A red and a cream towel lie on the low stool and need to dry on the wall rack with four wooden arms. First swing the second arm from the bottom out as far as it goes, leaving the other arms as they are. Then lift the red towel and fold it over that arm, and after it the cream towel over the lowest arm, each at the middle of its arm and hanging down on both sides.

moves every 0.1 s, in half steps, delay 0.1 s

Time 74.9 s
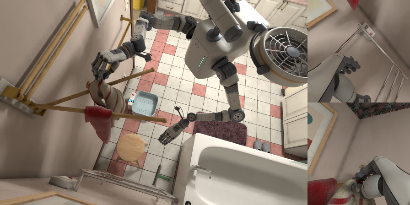C566 R457653342451556434444421475003t518538625i523556627m505555627r488554619l473549609e500670445 L537779309464587466573549547070t515496624i521411626m504411625r487410622l472409609e638729336

hold
hold
hold
hold
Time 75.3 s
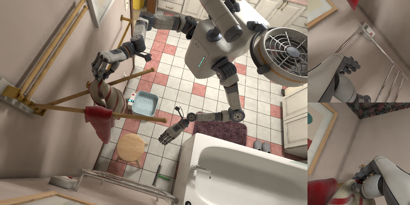C566 R457653342451556434444421475003t518538625i523556627m505555627r488554619l473549609e500670445 L537779309464587466573549547070t515496624i521411626m504411625r487410622l472409609e638729336

hold
hold
hold
hold
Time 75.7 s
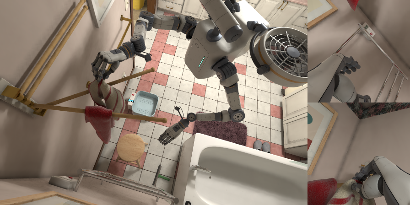C566 R457653342451556434444421475003t518538625i523556627m505555627r488554619l473549609e500670445 L537779309464587466573549547070t515496624i521411626m504411625r487410622l472409609e638729336

hold
hold
hold
hold
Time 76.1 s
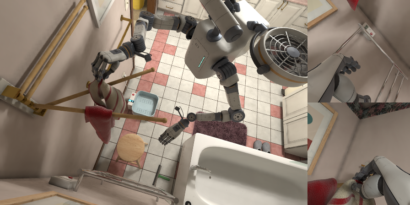C566 R457653342451556434444421475003t518538625i523556627m505555627r488554619l473549609e500670445 L537779309464587466573549547070t515496624i521411626m504411625r487410622l472409609e638729336

hold
hold
hold
hold
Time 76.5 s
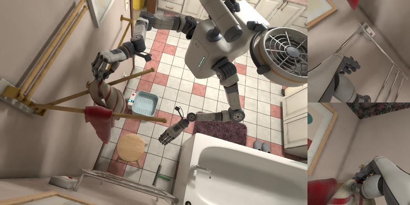C566 R457653342451556434444421475003t518538625i523556627m505555627r488554619l473549609e500670445 L537779309464587466573549547070t515496624i521411626m504411625r487410622l472409609e638729336

hold
hold
hold
R489502512497502500500
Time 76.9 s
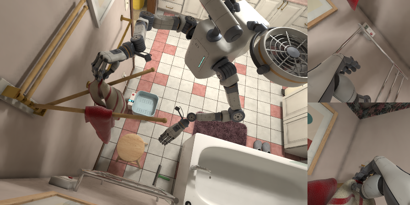C566 R457653342451556434444421475003t518538625i523556627m505555627r488554619l473549609e500670445 L537779309464587466573549547070t515496624i521411626m504411625r487410622l472409609e638729336

R476504524495502497500
R465508539494504492500
R455512552491504489500e491510540
R457518558491504489500
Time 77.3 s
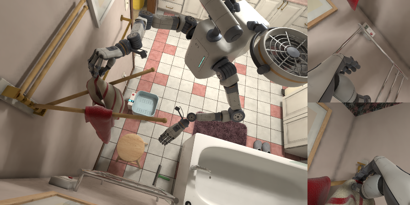C566 R452654347451556433441422478003t518538625i523556627m505555627r488554619l473549609e499671449 L537779309464587466573549547070t515496624i521411626m504411625r487410622l472409609e638729336

R461522560491504489500
R471532554493504488500
R476544547494504489500
R483556537495502491500
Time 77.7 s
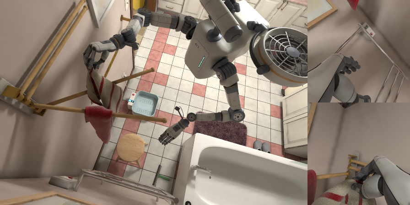C566 R443661360455556431433427486003t517538625i523556627m505555627r488554619l473549609e498676459 L537779309464587466573549547070t515496624i521411626m504411625r487410622l472409609e638729336

R486564527495502491500
R489568522498502491500e499532524
R491568518498500491500e500528523
R495564509499500493500e503530516
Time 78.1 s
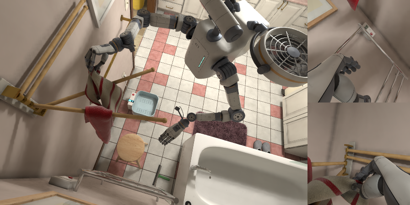C566 R441674366457557430428432488003t517538625i523556627m505555627r488554619l473549609e497683466 L537779309464587466573549547070t515496624i521411626m504411625r487410622l472409609e638729336

R499562498503500495500e501524504
R502556490506500498500
R506552485507498499500
R506540485506498501500
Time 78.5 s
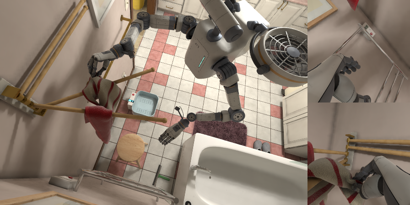C566 R441687365460559431426434487003t517537625i523556627m505555627r488554619l473549609e497689467 L537779309464587466573549547070t515496624i521411626m504411625r487410622l472409609e638729336

R502528490504500499500
R502514496
hold
hold
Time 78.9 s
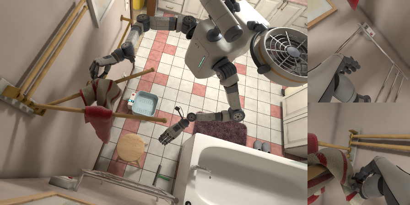C566 R442692364460561432426435485003t517537625i523556627m505555627r488554619l473549609e497691465 L537779309464587466573549547070t515496624i521411626m504411625r487410622l472409609e638729336

hold
hold
hold
hold
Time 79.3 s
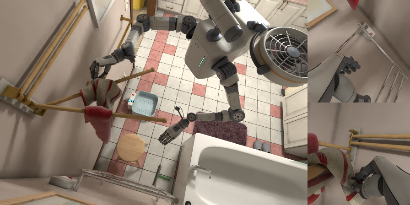C566 R442692364460561432426435485003t517537625i523556627m505555627r488554619l473549609e497692465 L537779309464587466573549547070t515496624i521411626m504411625r487410622l472409609e638729336

hold
hold
R500504500
R500516500
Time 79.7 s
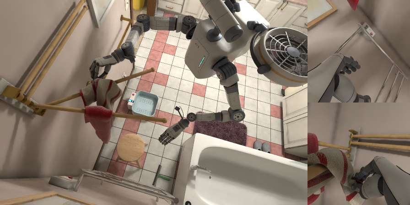C566 R442692364460561432426435485003t517537625i523556627m505555627r488554619l473549609e497692465 L537779309464587466573549547070t515496624i521411626m504411625r487410622l472409609e638729336

R500530500
R498538501
R500538500
R500524500
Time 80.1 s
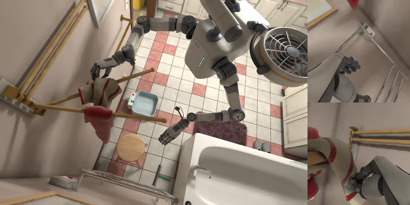C566 R442698364460561432426435485003t517537625i523556627m505555627r488554619l473549609e498695466 L537779309464587466573549547070t515496624i521411626m504411625r487410622l472409609e638729336

hold
hold
hold
hold
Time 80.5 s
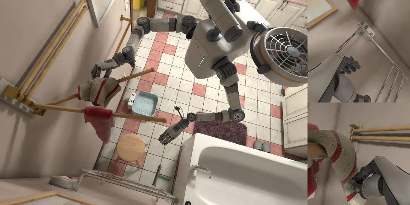C566 R442700364460561432426435485003t517537625i523556627m505555627r488554619l473549609e498697466 L537779309464587466573549547070t515496624i521411626m504411625r487410622l472409609e638729336

hold
hold
hold
hold
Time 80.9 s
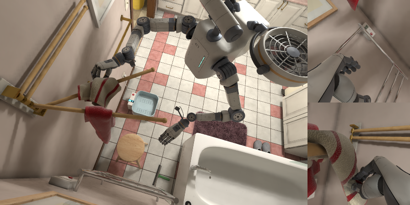C566 R442700364460561432426435485003t517537625i523556627m505555627r488554619l473549609e498697466 L537779309464587466573549547070t515496624i521411626m504411625r487410622l472409609e638729336

hold
hold
hold
hold
